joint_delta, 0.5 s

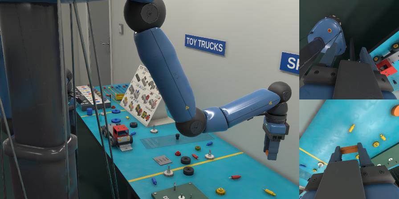R joints 61 19 92 0 -111 21, 305 -623 160, -1 0 -100, -99 -15 0, 45. L joints 0 -10 123 0 -113 69, 359 212 145, 0 1 -100, 94 -35 0, 65. Torso joints 736. Base. Camera -741 -452 668, 92 24 -31, 26 -97 1

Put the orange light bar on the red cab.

R500501497500501500490 L499502499500499501500 B522608456
